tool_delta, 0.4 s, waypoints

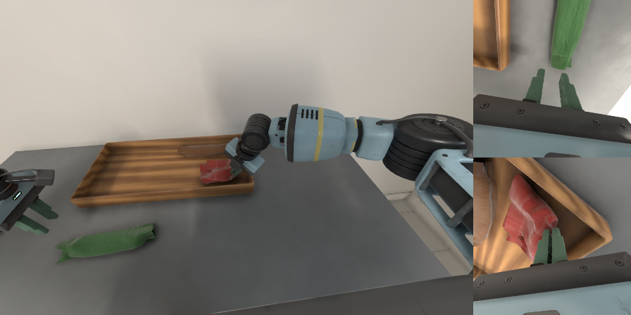R -5 462 398, -27 94 20, 75 34 -57, 3. L -447 401 190, 0 100 0, 11 0 -99, 26. Base. Head -7 45. Camera 512, 0 70 71, 100 0 0

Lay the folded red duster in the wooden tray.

R501509502498500500501 L500500500 B500500500 E501500
